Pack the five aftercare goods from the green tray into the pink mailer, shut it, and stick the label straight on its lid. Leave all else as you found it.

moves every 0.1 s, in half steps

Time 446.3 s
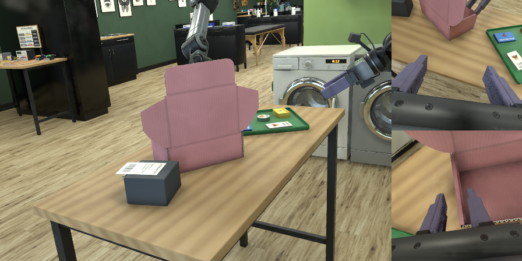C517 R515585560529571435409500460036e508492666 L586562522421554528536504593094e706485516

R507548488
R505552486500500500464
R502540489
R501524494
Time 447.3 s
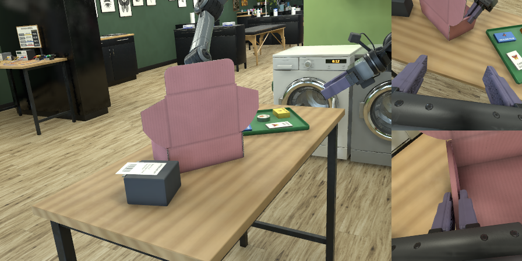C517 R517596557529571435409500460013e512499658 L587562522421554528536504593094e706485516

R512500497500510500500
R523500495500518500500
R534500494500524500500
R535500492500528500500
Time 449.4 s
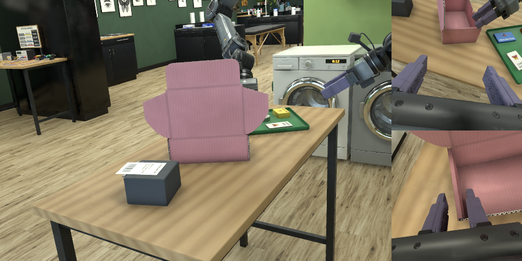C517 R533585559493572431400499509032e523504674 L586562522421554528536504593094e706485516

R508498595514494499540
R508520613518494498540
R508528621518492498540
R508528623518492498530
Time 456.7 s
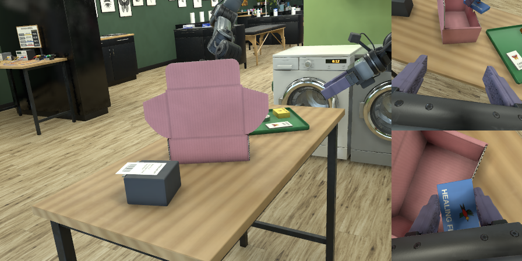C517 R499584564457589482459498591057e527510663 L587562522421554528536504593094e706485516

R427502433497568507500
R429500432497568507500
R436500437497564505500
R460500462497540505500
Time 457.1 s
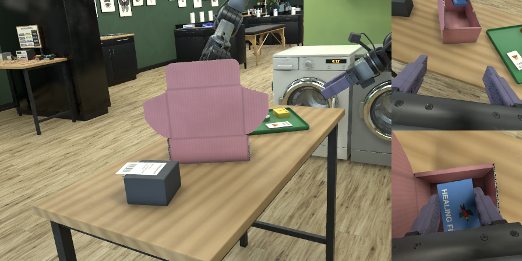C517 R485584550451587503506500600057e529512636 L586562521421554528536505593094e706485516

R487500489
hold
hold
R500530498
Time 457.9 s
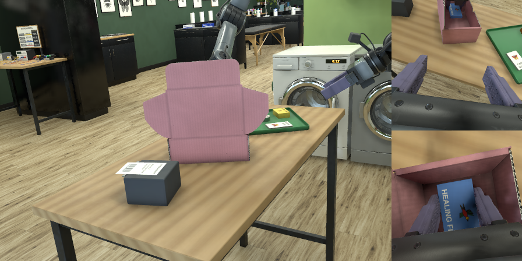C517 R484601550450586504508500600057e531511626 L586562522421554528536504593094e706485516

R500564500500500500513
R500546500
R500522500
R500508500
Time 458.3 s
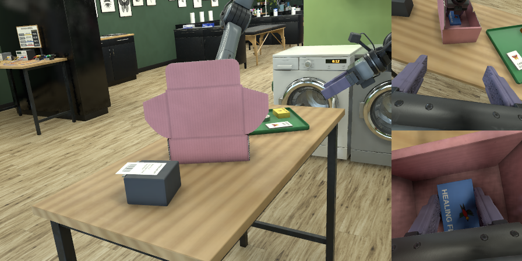C517 R484609550450586504508500600065e535510619 L587562522421554528536504593094e706485516

R500502500
hold
hold
hold
hold
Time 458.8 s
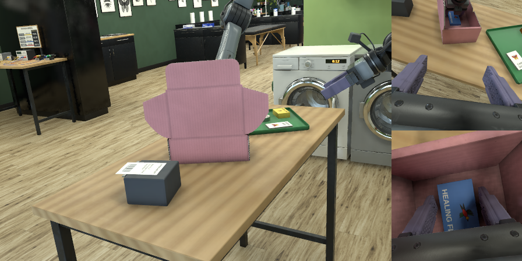C517 R484610550450586504508500600070e535510618 L587562522421554528536504593094e706485516

R500456500e489508540
R500408500
R497392503
R503400503500500500514
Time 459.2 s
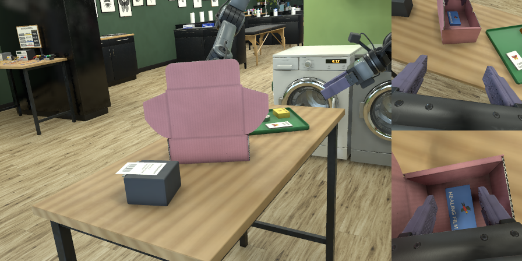C517 R484591550450586504508500600070e531512629 L586562522421554528536504593094e706485516

R531428517500498500500
R560458537500496502500
R585486554500496502500
R598500559500494502500
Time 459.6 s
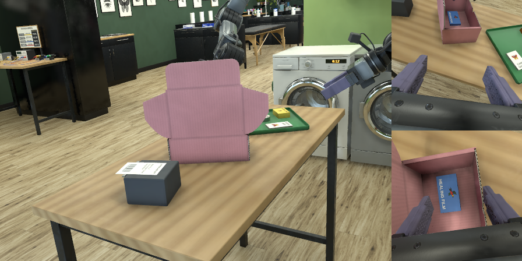C517 R496583557449586502506501600084e530514643 L587562522421554528536504593094e706485516

R603506562502494501500
R603506564502494501500
R603508562500494502500
R605510562500494502500
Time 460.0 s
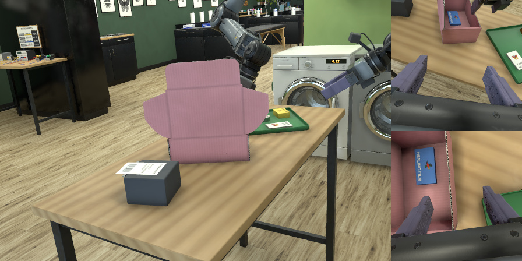C517 R521584572447585500500500600084e527512655 L587562522421554528536504593094e706485516

R605514562500494502500
R603518562500494502500
R601520563500494502500
R601522563500494502500
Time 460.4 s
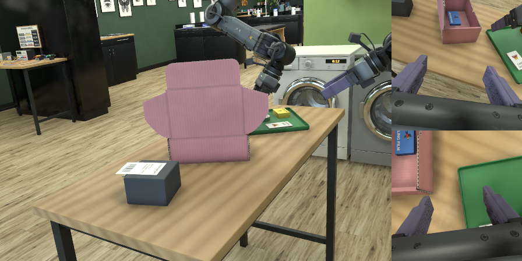C517 R543588586445584497495501600084e522508655 L586562522421554528536504593094e706485516

R603522562500494502500
R603522562500494500500
R603524562502494500500
R594522558502494501500e531522456
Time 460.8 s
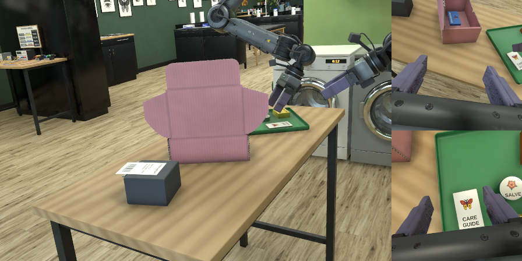C517 R566592600445583494490500599084e524509646 L586562522421554528536504593094e706485516

R558512536500496502500
R517504510
hold
R500500500
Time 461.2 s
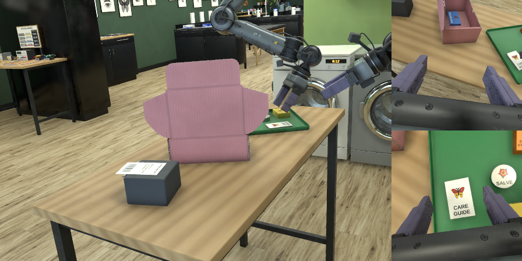C517 R570594603444583493489500599084e526511641 L586562522421554528536504593094e706485516

hold
hold
R491530498
R483558496
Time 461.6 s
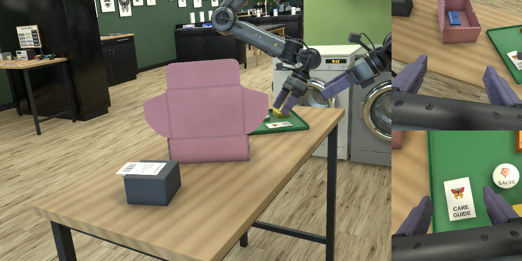C517 R569598602444583494489500599084e527512642 L586562522421554528536504593094e706485516

R481564496
R483558498500500500465
R489542498
R496524499
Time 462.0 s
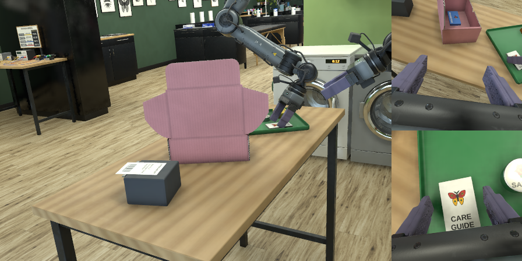C517 R566609602444583494489500599077e530514641 L587562522421554528536504593094e706485516

R498510500
hold
hold
hold
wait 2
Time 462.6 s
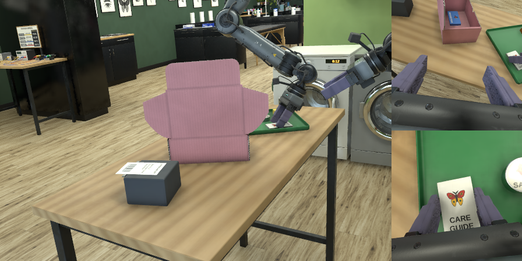C517 R566610602444583494489500599057e530514641 L587562522421554528536504593094e706485516

R500460500
R497424497500496500500
R481420482500488500500
R467432463500478500500
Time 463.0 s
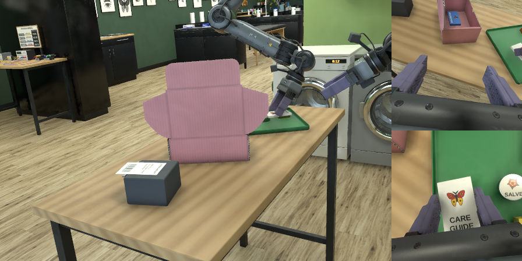C517 R564595599445583490482500598057e524510642 L587562522421554528536504593094e706485516

R448446436500464500500
R433460417500452500500
R427466408500446500500
R428468410500446500500
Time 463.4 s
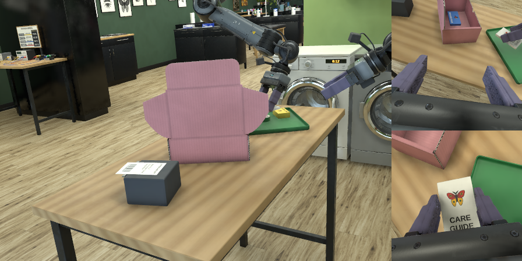C517 R549587581452583471448500585057e511497639 L586562522421554528536505593094e706485516

R428472410500446500500
R428480410500446500500e451416466
R428488410500446500500
R430496412500444498500
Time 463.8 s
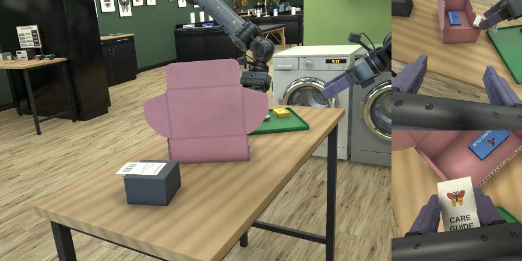C517 R533583561468583454418500557057e500480631 L587562522421554528536504593094e706485516

R430502410500444498500
R430506410500444500500
R430506412500444500500e496480482
R436504418500448498500e502492481
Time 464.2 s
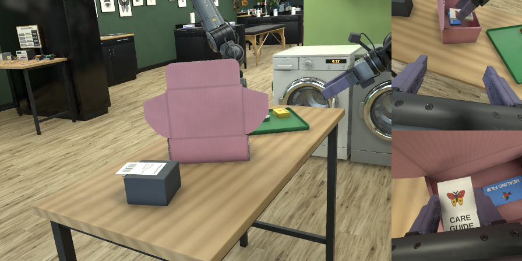C517 R518584541490583445402500518057e497471626 L587562522421554528536504593094e706485516

R460502452500468498500
R488500482
hold
hold
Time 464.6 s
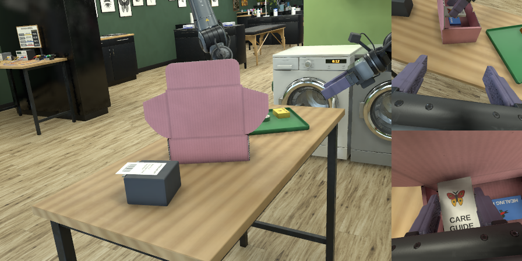C517 R515584537495583444400500508057e498470624 L587562522421554528536504593094e706485516

hold
R500500500500500500500
R500516502
R502546500
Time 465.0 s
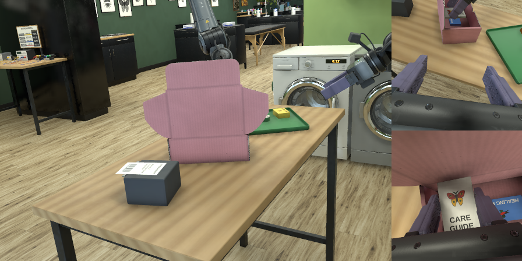C517 R514587537495583444400500508057e498471624 L586562522421554528536504593094e706485516

R504566499
R502570501
R499570502
R500570500
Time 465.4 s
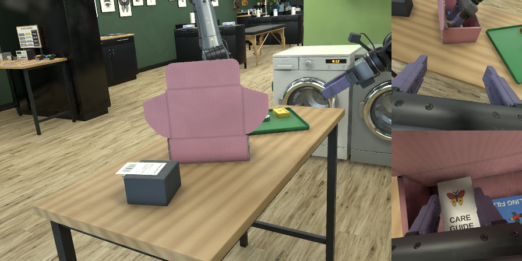C517 R515603537496583444400500508057e505482619 L586562522421554528536504593094e706485516

R502558500500500500513
R500534500
R498514500
hold
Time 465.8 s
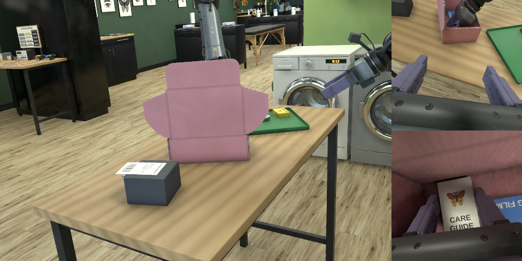C517 R515610537496583444400500508068e510488617 L586562522421554528536504593094e706485516

hold
hold
hold
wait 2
R500456500
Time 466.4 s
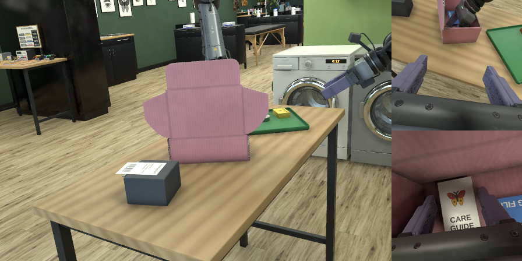C517 R515609538496583445400500508070e510488617 L587562522421554528536504593094e706485516

R498412500
R494396499e446424525
R503402503500500500506
R516424525500498500500
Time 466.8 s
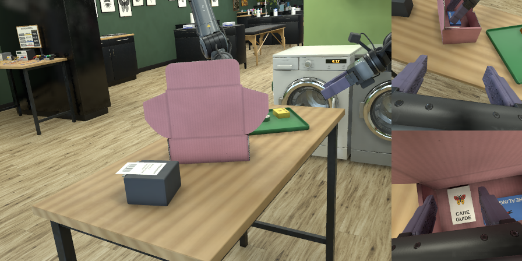C517 R515587538495583444400500508070e500474623 L587562521421554528536504593094e706486516

R528450551498496499500
R543476578498496499500
R553492594496494499500e486502581
R556498600495494497500e491508586
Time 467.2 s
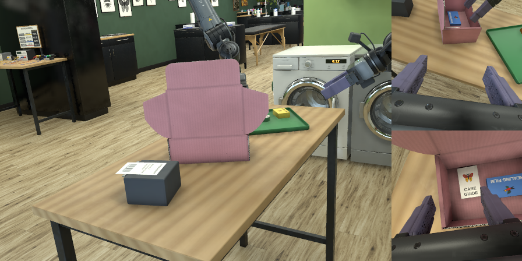C517 R525582556498581442400501505076e495469637 L587562521421554528536504593094e706485516

R555500602495494497500e499514591
R554498600496494499500e503512585
R557500602496496499500e508512580
R556500600496496499500e511510575
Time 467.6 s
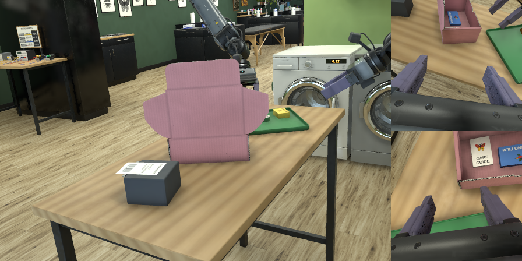C517 R537582578501580440400502501076e495472655 L587562522421554528536504593094e706485516

R555500602496494499500e514510571
R556502600496494499500e517510566
R560506597498494499500e519514553
R563512594498496499500e522522542
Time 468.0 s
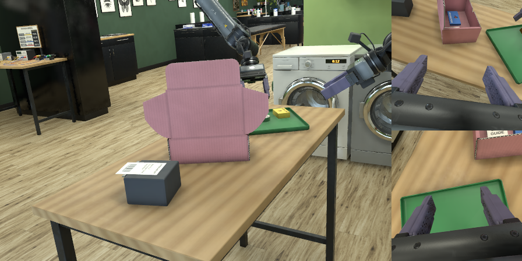C517 R550582600504578438400503496076e499474670 L587563522421554528536504593094e706485516

R564516590498496500500e528532539
R568520589499496502500
R570524588500496502500
R570526588500496502500
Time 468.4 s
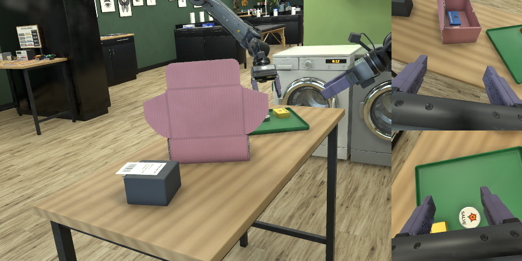C517 R565587620505578438400501493076e505482676 L587562522421554528536504593094e706485516

R569526587500496502500
R571526586500496502500e548546530
R566524579500496502500
R542514550
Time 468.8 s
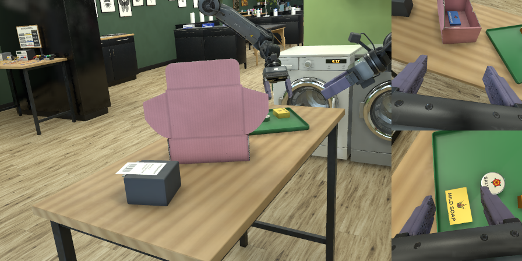C517 R578592637506579439400500491076e515492682 L587562522421554528536504593094e706485516

R514504515
hold
hold
R500528490
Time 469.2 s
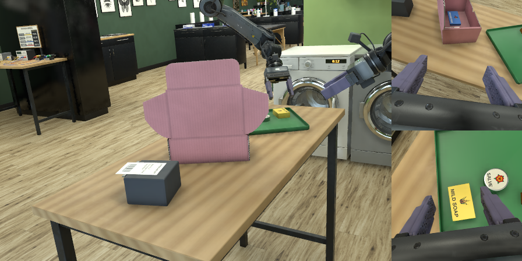C517 R580592639506579438400500490076e516494683 L586562522421554528536504593094e706485516

R499556480500498500500
R501564477
R502558483502500500465
R502540489
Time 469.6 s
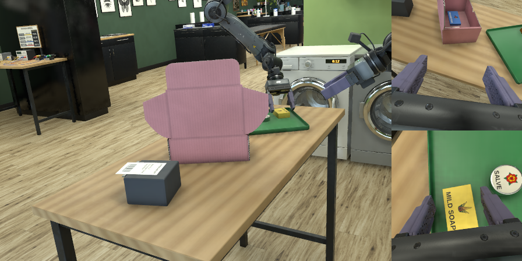C517 R580606634506579439401500490076e521500678 L587562522421554528536504593094e706485516

R501522494
R499510496
hold
R500500500
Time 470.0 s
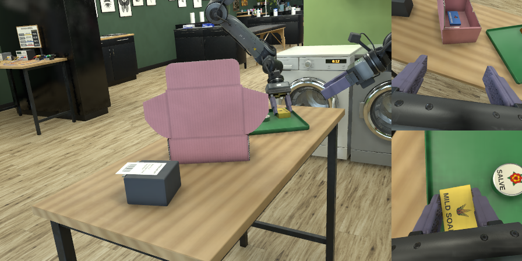C517 R580608633506579439401500490049e522502677 L587562522421554528536504593094e706485516

hold
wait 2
R500462500
R497426497
R486424485
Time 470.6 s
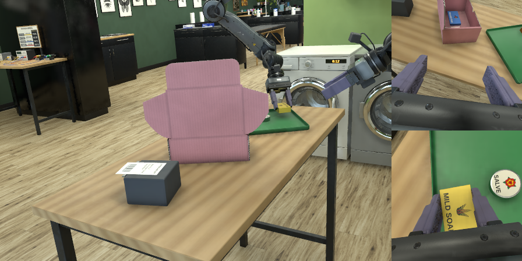C517 R580600633506579439401500490049e518497679 L587562522421554528536504593094e706485516

R475440465498502500500e465464498
R459460438498504500500e463468484
R446476416500504500500e464468478
R437484408500504500500e465468475
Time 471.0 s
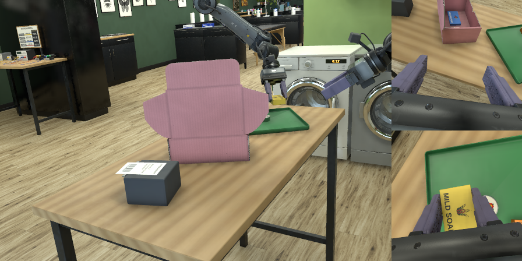C517 R571590621505579439400500492049e510490677 L587562522421554528536504593094e706485516

R437486408500504500500e467470473
R439486407500506498500
R437486408500506500500
R437484408500504500500
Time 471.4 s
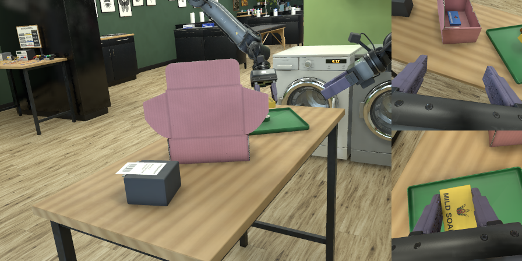C517 R559588602503579438400500496049e504484671 L587562522421554528536504593094e706485516

R437484406500504500500
R436486408500506500500
R437486408500506500500
R437484408500504500500e483486455
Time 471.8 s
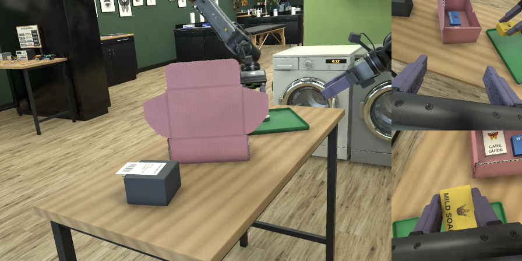C517 R545585582500579438400500500049e500481664 L587562522421554528536505593094e706485516

R437486406500504500500
R437492406500504500500
R437496408502506500500
R437498408500506500500
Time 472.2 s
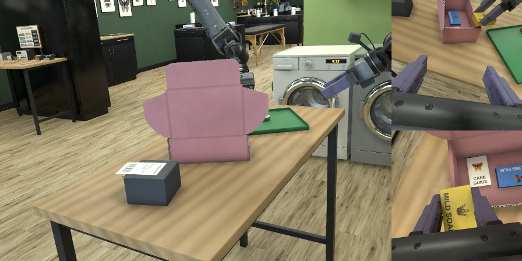C517 R530583559498579439400500504049e498480653 L587562522421554528536504593094e706485516

R437500406500506500500
R437502408
R441500415500504500500
R463498447
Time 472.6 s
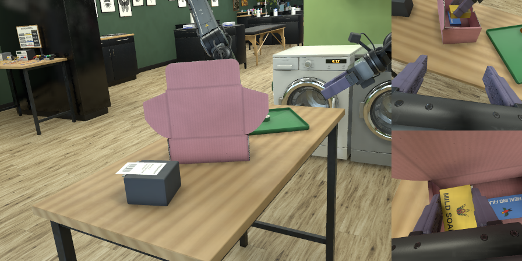C517 R516583538496579438400501507049e500482640 L586562522421554528536505593094e706485516

R490498484500502502500
hold
hold
R500542500
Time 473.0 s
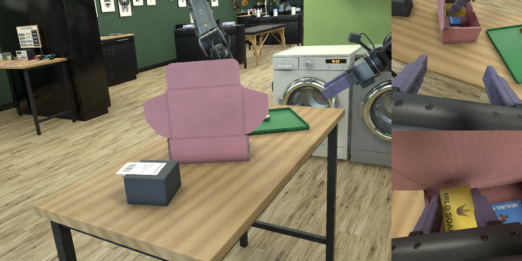C517 R515583536495579439400500508049e500483638 L587562522421554528536504593094e706485516

R502584500
R504600501
R502592500500500500513
R498562500
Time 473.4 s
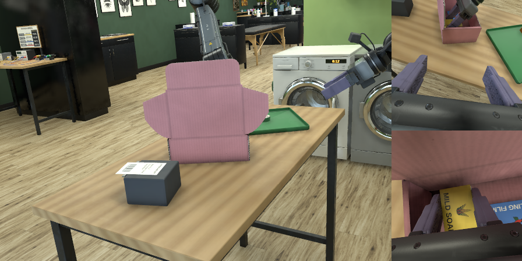C517 R515602536495579439400500508049e509493631 L587562522421554528536504593094e706485516

R500528502
R499510502
hold
hold
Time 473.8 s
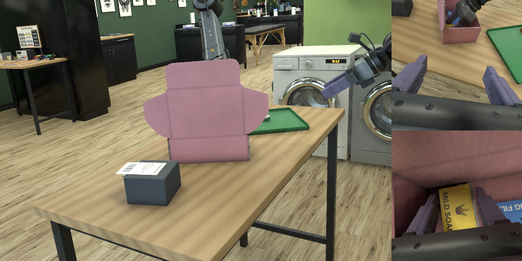C517 R515606536495579439400500508062e511495630 L587562522421554528536504593094e706485516

hold
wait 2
R500454500e472470513
R500410500e449444528
R495396503
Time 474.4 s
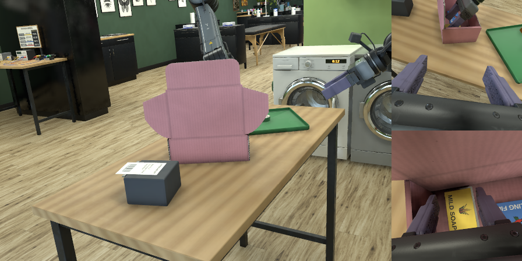C517 R515596536495579439400500508062e506489633 L587562522421554528536504593094e706485516

R500406510500504500492
R507438539501518498500
R513474575501534498500
R518498603503546497500
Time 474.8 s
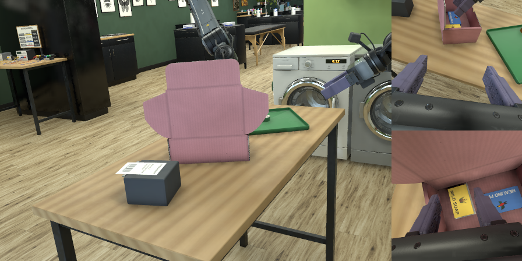C517 R515583542490579440402501518055e499482644 L586562521421554528536505593094e706486516

R520510614503550495500
R521514616503552495500
R522516620503554497500
R522516620503554497500
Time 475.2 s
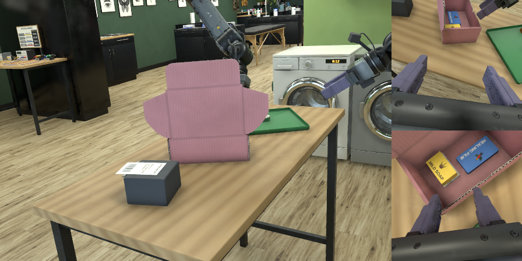C517 R521585570469582451418503558054e501484658 L586562522421554528536504593094e706486516

R522514620503552497500e513508536
R522514620503552497500e513510528
R521516618503554497500e514514524
R524516620503552497500
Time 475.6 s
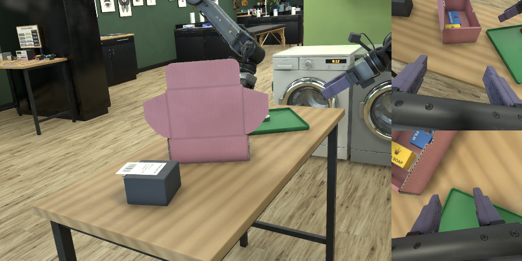C517 R525588597455584469448503585054e504486665 L587562522421554528536504593094e706485516

R524514622503552497500
R524514622503554497500
R526516621503552497500
R526516621503552497500
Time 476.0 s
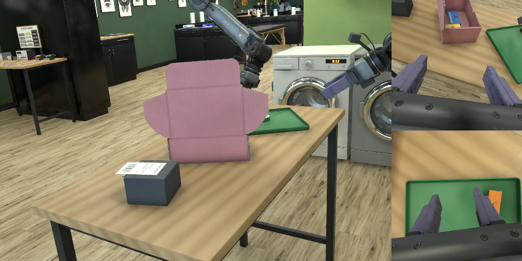C517 R531591624449586491485502599054e507489669 L587562522421554528536504593094e706485516

R524514611503548497500
R514508569503530497500
R505502521502510500500
hold
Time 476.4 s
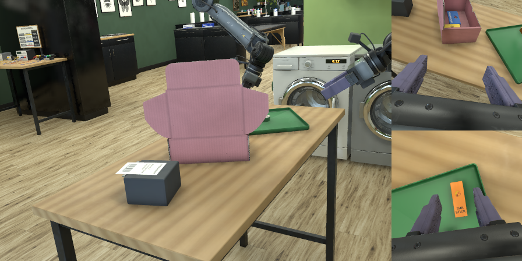C517 R534593640450587504509500600054e510490675 L587562522421554528536504593094e706485516

hold
R494530499
R485560499
R484566504
